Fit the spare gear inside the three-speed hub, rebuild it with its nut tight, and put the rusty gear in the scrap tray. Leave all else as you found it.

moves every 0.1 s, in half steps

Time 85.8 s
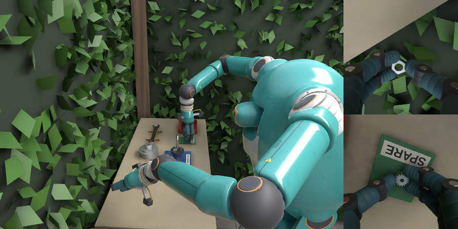C523 R517659556501600500533500406009t500486645i512511647m488512647e570580604 L456640436436560548429478433007t500513645i512491647m488488646e536585349

Ri500496498
R500498500m500494498
R500486500
R500468500
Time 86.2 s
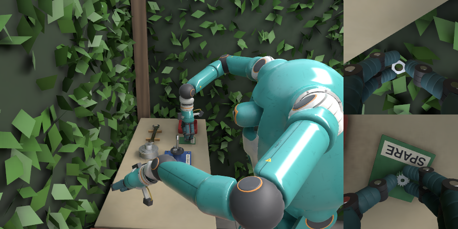C523 R517659556501600500533500406007t500487645i512511646m488511646e570579604 L456640436436560548429478433007t500513645i512491647m488488646e536585349

R500442500
R500420500
R499404495
R498400485
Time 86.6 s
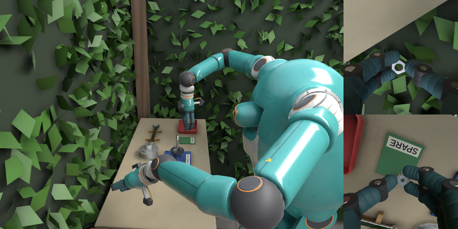C523 R517641556500600500533500406007t500487645i512511646m488511646e571571605 L456640436436560548429478433007t500513645i512491647m488488646e536585349

R496408465
R493424442
R489446421500498500500
R486466407e414518457
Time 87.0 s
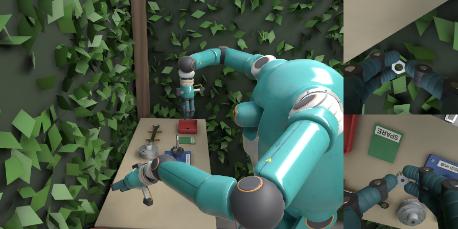C523 R515624543500600500533500406007t500487645i512511646m488511646e562569601 L456640436436560548429478433007t500513645i512491647m488488646e536585349

R484484399e407522446
R483496396
R484500399500500500500
R487506406
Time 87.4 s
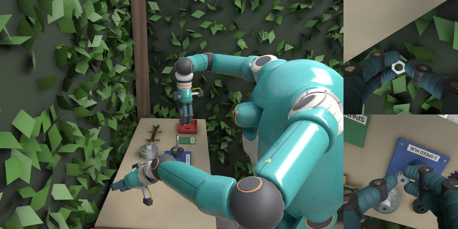C523 R512622524500600500534500406007t500487645i512511646m488511646e542575588 L456640436436560548429478433007t500513645i512491647m488488646e536585349

R489522430
R493540458
R497550482
R500552496
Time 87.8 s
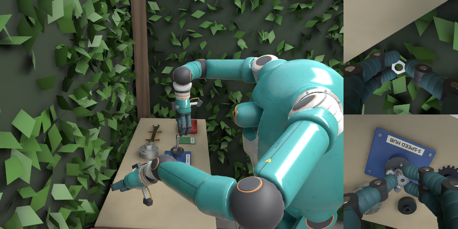C523 R510630510501600500534500406007t500487645i512511646m488511646e534581580 L456640436436560548429478433007t500513645i512491647m488488646e536585349

R500552500
R497546501
R496536500
R495524501
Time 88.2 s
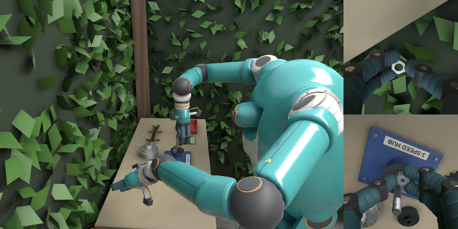C523 R509640510501600500534500406007t500487645i512511646m488511646e536586580 L456640436436560548429478433007t500513645i512491647m488488646e536585349

R496512500
hold
R500500500
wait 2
R500504500500502500500
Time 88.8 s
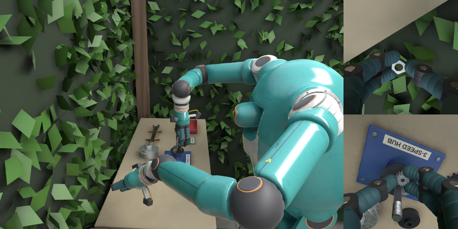C523 R508641510500600500534500406007t500487645i512511646m488511646e536587579 L456640436436560548429478433007t500513645i512491647m488488646e536585349

R497508501499504502500
R497510501499504502500
R500510500
R500512500500502500500
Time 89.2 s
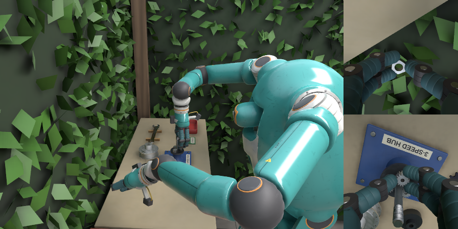C523 R508644510500600500532500405007t500487645i512511646m488511646e536588580 L456640436436560548429478433007t500513645i512491647m488488646e536585349

R498512499
R500510500
R500508500
hold
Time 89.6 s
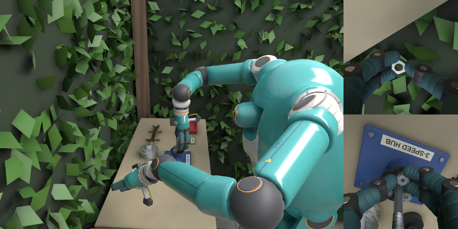C523 R508646510500600500531500405007t500487645i512511646m488511646e537589580 L456640436436560548429478433007t500513645i512491647m488488646e536585349

hold
R500500500
hold
Rt500504499i500497499m500496499
Rt500501500i500499500m500499500
Rt500499500i500501500m500501500
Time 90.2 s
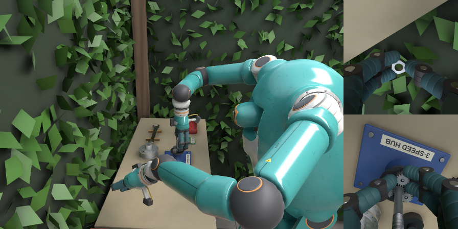C523 R508646510500600500531500405008t500487645i512511646m488512647e537589580 L456640436436560548429478433007t500513645i512491647m488488646e536585349

Rt500498500i500502500m500502500
Rt500497500i500504500m500503500
Ri500503500
hold
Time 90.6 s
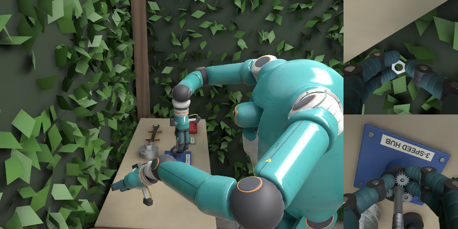C523 R508646510500600500531500405013t500484645i512514646m488514647e537589580 L456640436436560548429478433007t500513645i512491647m488488646e536585349

Ri500502500m500502500
Ri500502500
Rt500499500
R500498500
R500494500
R500490500
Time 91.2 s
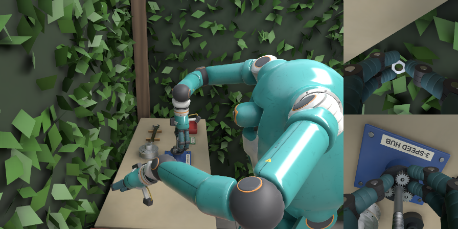C523 R508645510500600500531500405017t500483645i512516646m488516647e537589580 L456640436436560548429478433007t500513645i512491647m488488646e536585349

R500486500
R500480500
R500472500
R502466501
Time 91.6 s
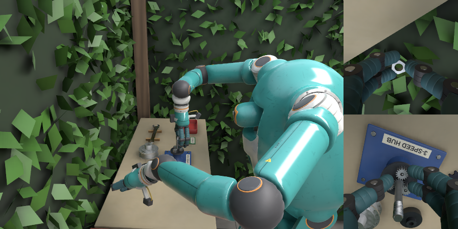C523 R508641510499600500531500405017t500482645i512516646m488516647e536587580 L456640436436560548429478433007t500513645i512491647m488488646e536585349

R509454501
R512444500
R504436498
R491436495t500496500i500504500m500504500
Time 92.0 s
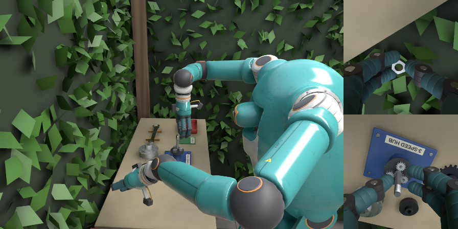C523 R510629510499600500531500405017t500482645i512516646m488516647e535581580 L456640436436560548429478433007t500513645i512491647m488488646e536585349

R459458482t500488500i500513500m500513500
R430486469t500480500i500520500m500520500
R414502460t500478500i500522500m500522500
R407508457
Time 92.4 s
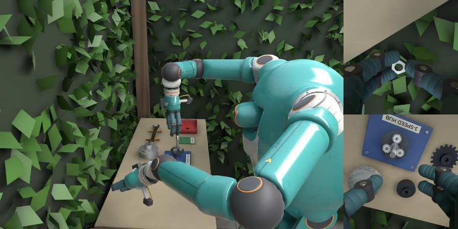C523 R499624505500600500531500405044t500469646i512530647m488530647e528578571 L456640436436560548429478433007t500513645i512491647m488488646e536585349

R403514455
R407522457
R423546465500500500500
R441572474
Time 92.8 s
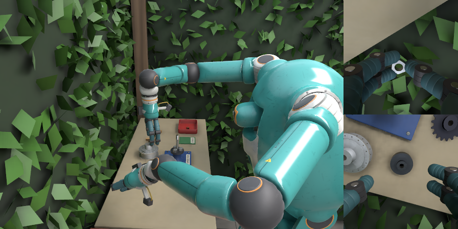C523 R477629496501600500531500405067t500457646i512541646m488541647e520580556 L456640436436560548429478433007t500513645i512491647m488488646e536585349

R469588486
R491588495
R500568500
R500542500
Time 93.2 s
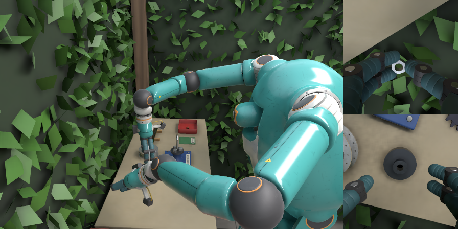C523 R473647494501600500531500405068t500457646i512541646m488541647e520588551 L456640436436560548429478433007t500513645i512491647m488488646e536585349

R500520500
R500506500
hold
hold
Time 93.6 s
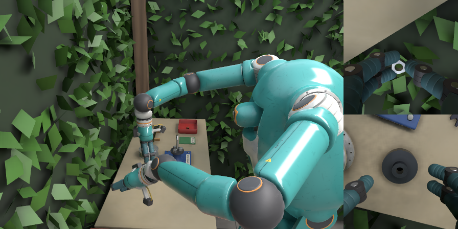C523 R473649494500600500531500405068t500457646i512541646m488541647e521589551 L456640436436560548429478433007t500513645i512491647m488488646e536585349

R501512503
R502526504
R502538504
R501540503t500504500i500496500m500496500
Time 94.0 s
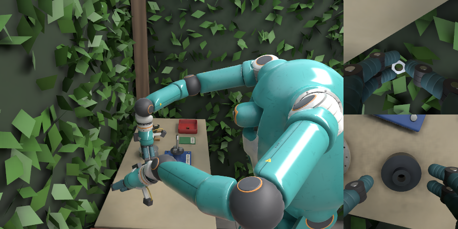C523 R473656495500600500531500405068t500457646i512541646m488541647e522592551 L456640436436560548429478433007t500513645i512491647m488488646e536585349

R500532500t500512500i500488500m500488500
R500520500t500512500i500488500
R500510500t500501500i500499500m500499500
Rt500504499i500497500m500497499
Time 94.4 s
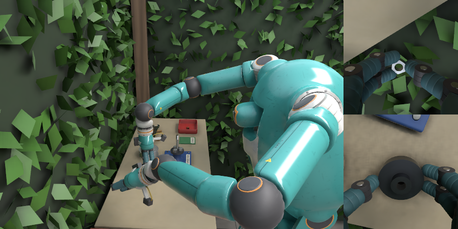C523 R473659495500600500531500405053t500464646i512534647m488534647e522594551 L456640436436560548429478433007t500513645i512491647m488488646e536585349

Rt500511497i500492498m500492498
Rt500517496i500487498m500487497
hold
Rt500517496i500487497m500486497
hold
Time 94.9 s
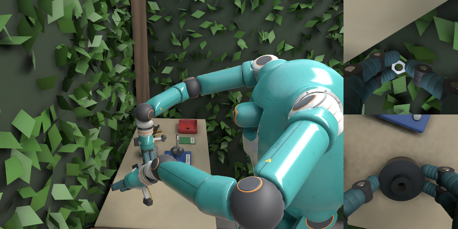C523 R473660495500600500531500405049t500467645i512532646m488533646e522594551 L456640436436560548429478433007t500513645i512491647m488488646e536585349

hold
R500484500
R500464500
R500440500
R502422501
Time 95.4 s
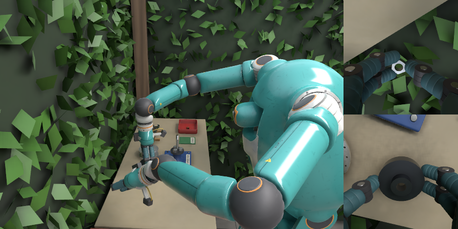C523 R473652495500600500531500405049t500466645i512532646m488532646e521591552 L456640436436560548429478433007t500513645i512491647m488488646e536585349

R500412500
R500410500
R507412504
R514416508500494500500
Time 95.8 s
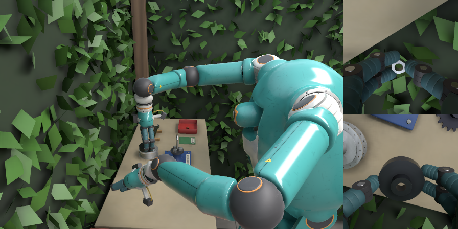C523 R474633495500600500531500405049t500466645i512532646m488532646e520581554 L456640436436560548429478433007t500513645i512491647m488488646e536585349

R517440510500460500500
R520468510500426500500
R522484511500406500500
R523490512500398500500
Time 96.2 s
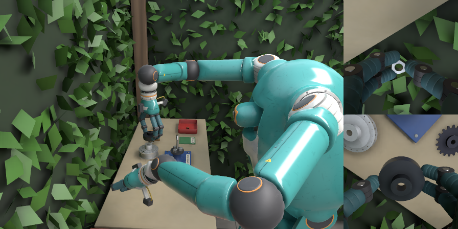C523 R478624497500600500564500423049t500466645i512532646m488532646e521576558 L456640436436560548429478433007t500513645i512491647m488488646e536585349

R525492513500396500500
R526496511500394500500
R527498514500394500500
R528500515500396500500
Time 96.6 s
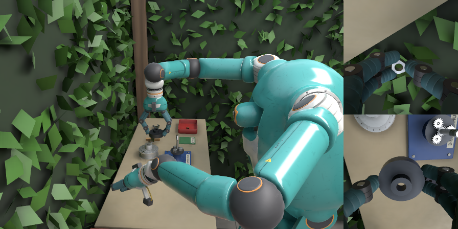C523 R484622500500600500600500502049t500466645i512532646m488532646e523575563 L456640436436560548429478433007t500513645i512491647m488488646e536585349

R530500516500396500500
R531500514500394500500
R531498514500394500500
R530500516500394500500
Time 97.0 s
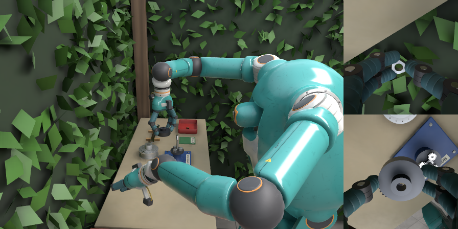C523 R490622503500600500575500566049t500466645i512532646m488532646e526574568 L456640436436560548429478433007t500513645i512491647m488488646e536585349

R528500515500396500500
R529500513500396500500
R529498513498394499500
R527500514498396499500
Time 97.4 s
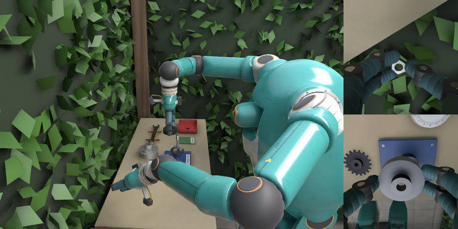C523 R497622506500600500495500600049t500466645i512532646m488532646e529574573 L456640436436560548429478433007t500513645i512491647m488488646e536585349

R522502511500396500500
R518504509500398500500
R520512510500420500500
R522524511500448500500
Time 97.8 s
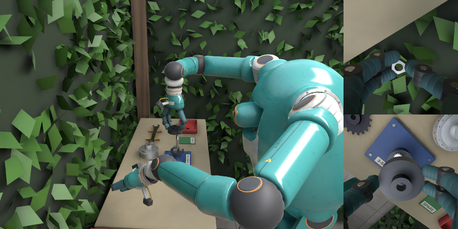C523 R502624508500600500430500572049t500466645i512532646m488532646e531575577 L456640436436560548429478433007t500513645i512491647m488488646e536585349

R516530508500474500500
R507528504
R502518501
hold
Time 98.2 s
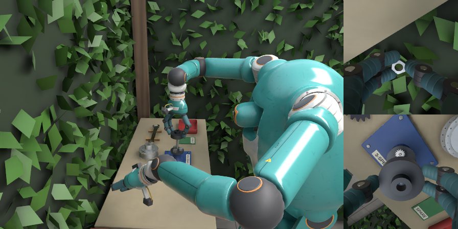C523 R504630509500600500422500563049t500466645i512532646m488532646e533577578 L456640436436560548429478433007t500513645i512491647m488488646e536585349

hold
hold
R500502500
R500506500
R500510500501500498500
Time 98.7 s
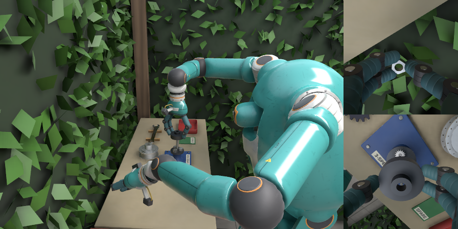C523 R504630509500600500423500563049t500466645i512532646m488532646e533578578 L456640436436560548429478433007t500513645i512491647m488488646e536585349

R500514500
R500518500
R500522500e503504502
R500526500
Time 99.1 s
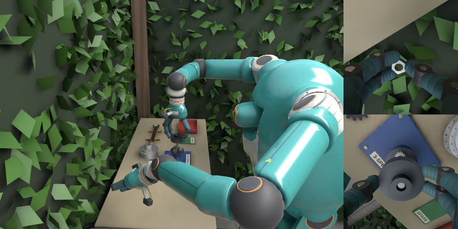C523 R504634510501600500423500563049t500466645i512532646m488532646e533579578 L456640436436560548429478433007t500513645i512491647m488488646e536585349

R500530500
R500534500
R500532500
R500530500
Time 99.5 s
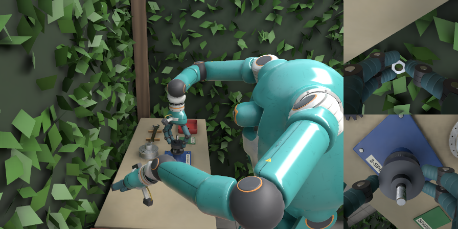C523 R504641510501600500422500563049t500466645i512532646m488532646e534583578 L456640436436560548429478433007t500513645i512491647m488488646e536585349

R500526500
R500520500
R500512500
R500506500
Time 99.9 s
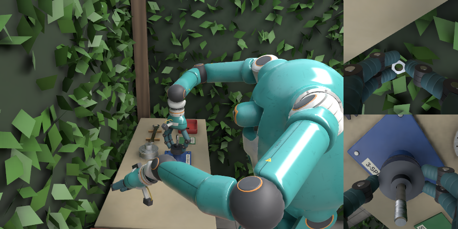C523 R504646510500600500422500563049t500466645i512532646m488532646e534585578 L456640436436560548429478433007t500513645i512491647m488488646e536585349

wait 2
Rt500513498i500490499m500490499
Rt500504500i500497500m500497500
Rt500499500i500501500m500501500
Rt500498500i500502500m500502500
Rt500497500i500503500m500503500
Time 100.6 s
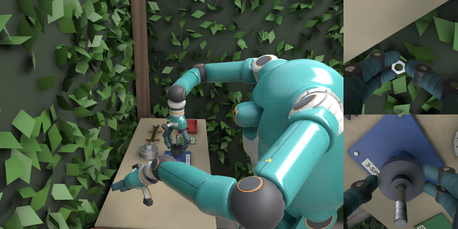C523 R504646510500600500422500563053t500464645i512534646m488534646e534585578 L456640436436560548429478433007t500513645i512491647m488488646e536585349

Rt500496500i500504500m500504500
Rt500493500i500507500m500507500
Ri500507500
hold
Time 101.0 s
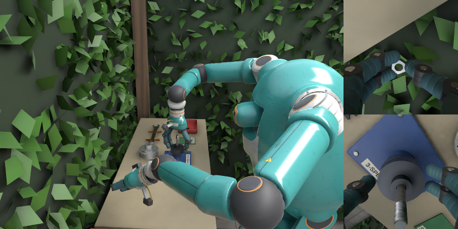C523 R504646510501600500422500563064t500458645i512539646m488540646e534585578 L456640436436560548429478433007t500513645i512491647m488488646e536585349

hold
hold
R500496500
R500492500
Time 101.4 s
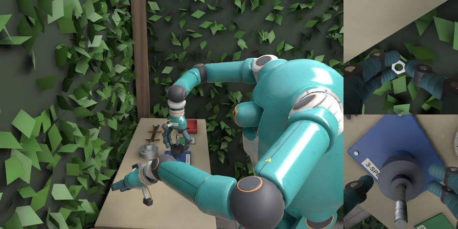C523 R504646510501600500422500563068t500457645i512542646m488541646e534585578 L456640436436560548429478433007t500513645i512491647m488488646e536585349

R500472500
R500448500
R500422500
R496410502t500496500i500504500m500505500
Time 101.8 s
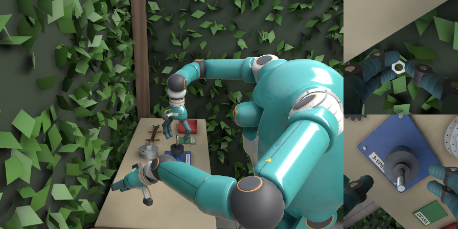C523 R504632510500600500423500563068t500457645i512542646m488541646e533580578 L456640436436560548429478433007t500513645i512491647m488488646e536585349

R477422512t500488500i500512500m500513500
R452446522500502500500t500486500i500514500m500515500
R427478531500504500500m500511500
R412504538500506500500
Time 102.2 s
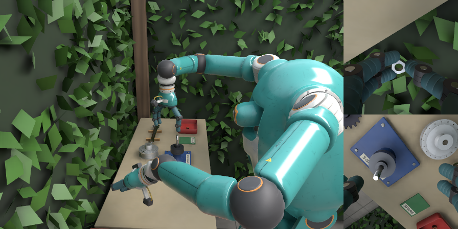C523 R494623514500600500424500564093t500444645i512554647m488555647e532573578 L456640436436560548429478433007t500513645i512491647m488488646e536585349

R405520541500506500500
R409528538499506502500
R429548529499506502500
R450566521501506503500
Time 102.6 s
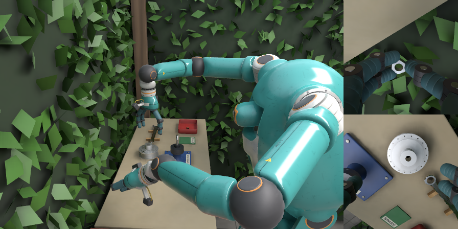C523 R476629523501600499427501568096t500443645i512556646m488556647e530576574 L456640436436560548429478433007t500513645i512491647m488488646e536585349

R475560511501504503500
R493540503
R500520500
hold
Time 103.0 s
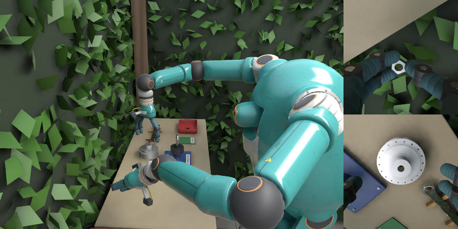C523 R473639524500600500428500569097t500443645i512556646m488556647e530580573 L456640436436560548429478433007t500513645i512491647m488488646e536585349

hold
R500510500
R500522500
R500536500
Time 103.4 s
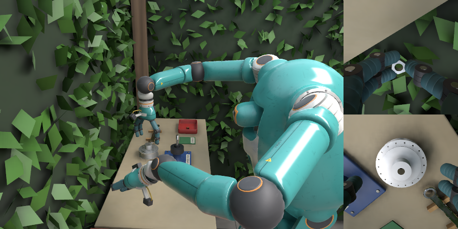C523 R473641524500600500428500569097t500443645i512556646m488556647e530581573 L456640436436560548429478433007t500513645i512491647m488488646e536585349

R500544500
R500548500
R500546500t500506500i500495500m500496500
R500544500t500514500i500487500m500488500
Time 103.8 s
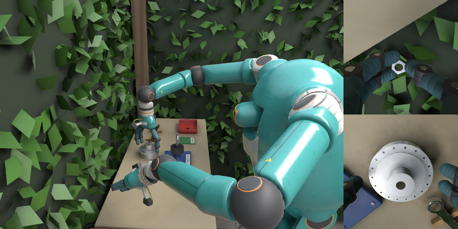C523 R472653524500600500428500569092t500445645i512554646m488555647e530586572 L456640436436560548429478433007t500513645i512491647m488488646e536585349

R500540500500502500500t500513500m500488500
R501530498i500488500m500488500
R502522501t500498500i500498500m500498500
Rt500506500i500493500m500493500
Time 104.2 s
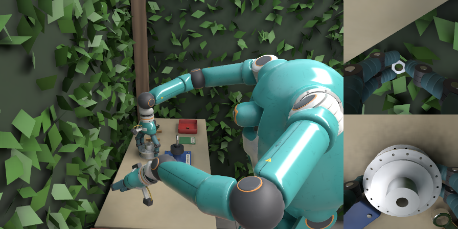C523 R473658524500600500428500570077t500451645i512544646m488545647e530589571 L456640436436560548429478433007t500513645i512491647m488488646e536585349

R500502500t500514500i500489500m500489500
Rt500522497i500482498m500482498
Rt500521497i500482498m500481498
Rt500521496i500481497m500480497
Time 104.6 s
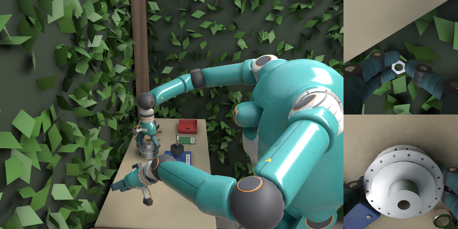C523 R473659524500600500428500570068t500457645i512540646m488542646e530590571 L456640436436560548429478433007t500513645i512491647m488488646e536585349

Rt500521497
hold
Rm500481498
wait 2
R500484500
R500466500
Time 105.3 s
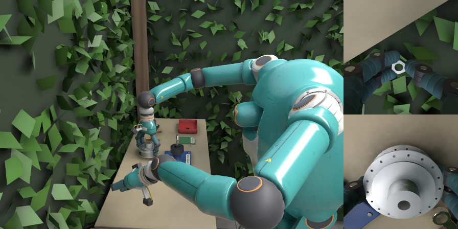C523 R473656524500600500428500570067t500457645i512540646m488542646e530589571 L456640436436560548429478433007t500513645i512491647m488488646e536585349

R500442500
R500426500
R500414500
R500410500
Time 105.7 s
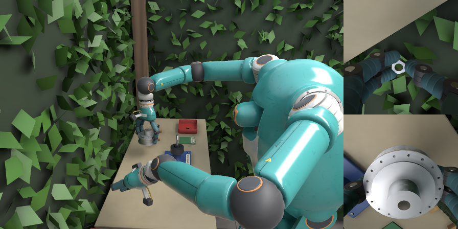C523 R473640524499600500428500570067t500457645i512540646m488541646e530582573 L456640436436560548429478433007t500513645i512491647m488488646e536585349

R503414499
R512416496
R533430487500496500500
R554448477500494500500
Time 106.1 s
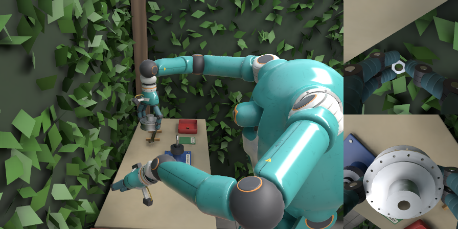C523 R478623522499600500427500569067t500457645i512540646m488541646e530573575 L456640436436560548429478433007t500513645i512491647m488488646e536585349

R568472469501494498500
R576490467501494498500
R579498466500494500500
R579502466498494499500
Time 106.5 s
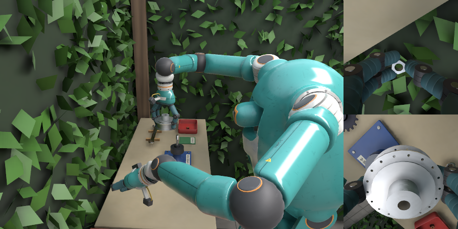C523 R492621515499600500424499566067t500457645i512540646m488541646e532572578 L456640436436560548429478433007t500513645i512491647m488488646e536585349

R568512469499494497500
R555526475
R533538485500498500500
R512542496
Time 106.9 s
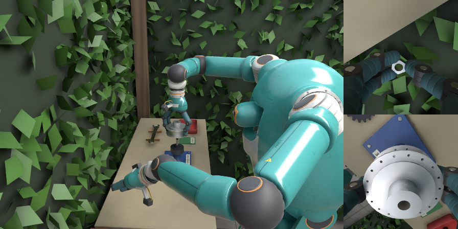C523 R504626510499600500423499563067t500457645i512540646m488541646e533575578 L456640436436560548429478433007t500513645i512491647m488488646e536585349

R503538499
R500532500499500497500
R498518499
hold
